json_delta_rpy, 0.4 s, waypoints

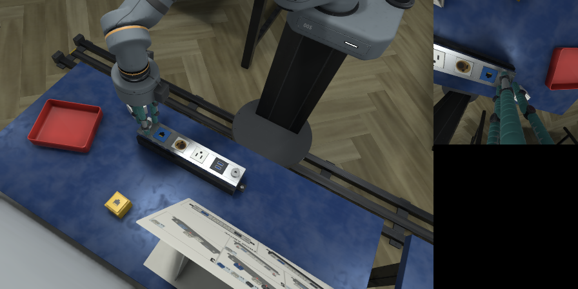R 607 -278 80, 1 -1 -100, 91 -42 1, 31. Camera 916 53 751, -46 -18 -87, -49 87 8

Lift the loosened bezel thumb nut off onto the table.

{"arm": {"position": {"x": -0.2, "y": -0.2, "z": -0.4}, "rotation": {"roll": 0.7, "pitch": -0.2, "yaw": -55.3}}}
